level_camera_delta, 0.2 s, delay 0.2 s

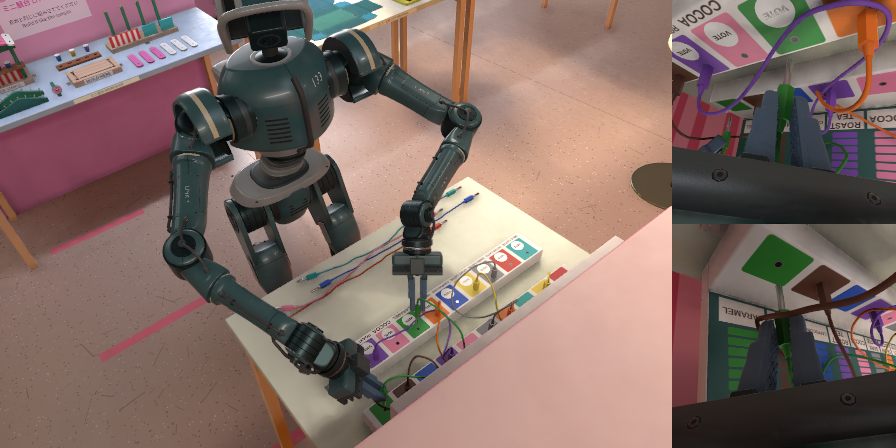R -6 1002 562, 61 79 -6, 8 2 100, 12. L 95 1001 774, -5 78 -62, 99 -2 -10, 12. Base. Camera 1119, -6 68 73, 100 9 0

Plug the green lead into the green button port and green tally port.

R500511500500500500488 L501512501500500500489 B500500500
